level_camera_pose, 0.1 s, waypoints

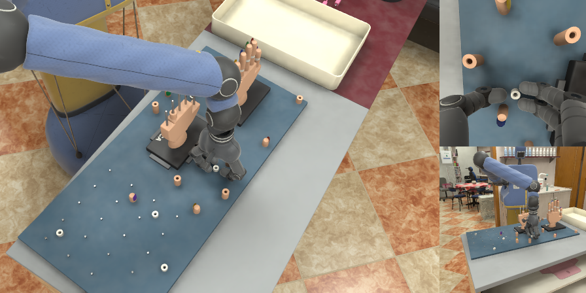R 57 1088 583, 0 100 -1, -84 1 54, 19, tips 0 -21 158, 15 20 160, -15 20 160. Camera 1101, 5 85 52, 100 -6 0
R514772396500600499416501554019t500500500i500500500m500500500

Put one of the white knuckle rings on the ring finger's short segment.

R514772396500600499416501554010t500505500i500497501m500495500
